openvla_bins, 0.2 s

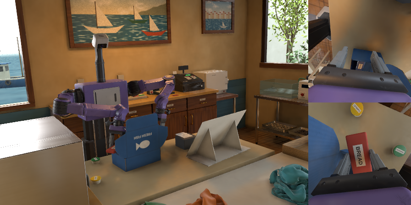R -227 262 1675, -10 99 -11, -90 -5 43, 57. L 25 194 1929, -12 99 8, 60 13 -79, 69. Base. Camera 726, -5 -98 -20

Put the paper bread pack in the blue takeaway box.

152 117 153 130 162 135 145 128 128 128 128 128 128 187 128 128 128
